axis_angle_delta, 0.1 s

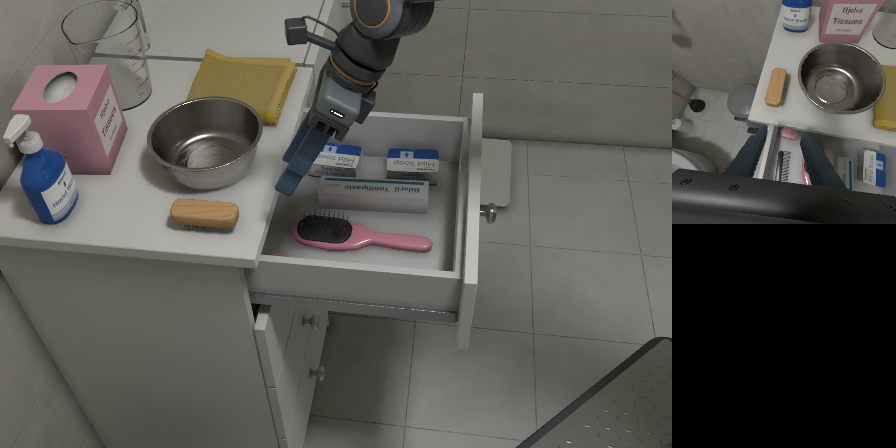R 576 473 230, 25 43 -86, 74 -66 -11, 56. Camera -71 830 898, 57 -38 -73, -59 -81 -5

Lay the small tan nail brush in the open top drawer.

position: 1.9 4.8 0.8; rotation: -0.29 -0.96 -0.02 2.0
